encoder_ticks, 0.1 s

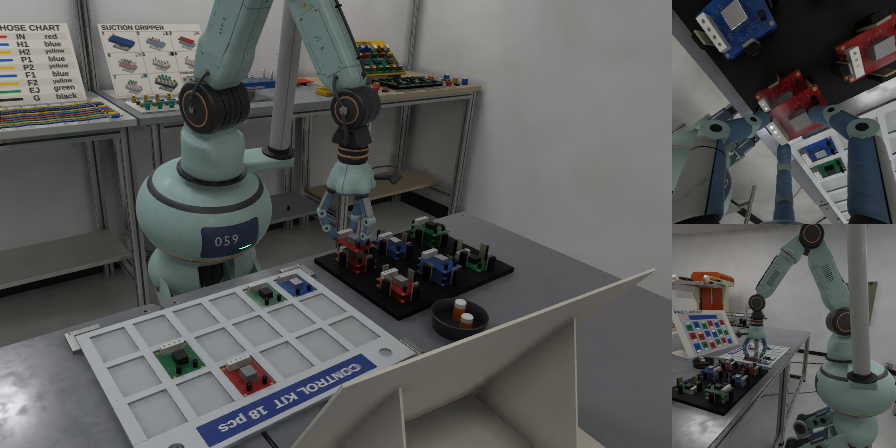R joints -20 12 128 -7 31 82, 326 125 74, 0 0 -100, 55 -84 0, 48, tips 0 -27 146, 34 20 146, -26 15 146. Torso joints 187. Base. Camera 1119 -484 528, -74 54 -40, 57 82 5
1825,2181,3499,1971,2396,2981,48,0,-27,146,34,20,146,-26,15,146,187,0,0,2048

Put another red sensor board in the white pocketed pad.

1903,2192,3464,2001,2416,2884,34,0,-25,146,31,18,146,-24,14,145,187,0,0,2048
